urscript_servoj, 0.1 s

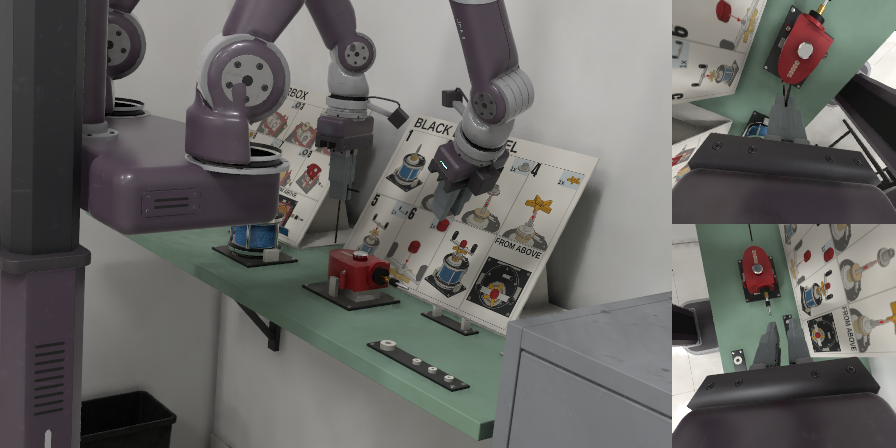R joints 26 21 26 111 59 45 12, 406 -210 190, 21 57 -79, 97 -6 22, 16. L joints -26 18 34 96 0 32 136, 393 26 160, 0 0 -100, -94 -33 0, 2. Torso joints 710. Base. Camera -615 -1272 511, 59 77 -24, 80 -59 8
servoj([0.4591, 0.3620, 0.4529, 1.9335, 1.0337, 0.7791, 0.2057]) # right
rq_move(211) # right
servoj([-0.4557, 0.3181, 0.5899, 1.6729, -0.0044, 0.5605, 2.3675]) # left
rq_move(248) # left
set_torso([0.710])
set_base([0.000, 0.000, 0.0000])

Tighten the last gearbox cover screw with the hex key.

servoj([-0.4547, 0.3217, 0.5951, 1.6738, -0.0037, 0.5501, 2.3865]) # left
rq_move(255) # left
set_base([0.000, 0.000, 0.0001])
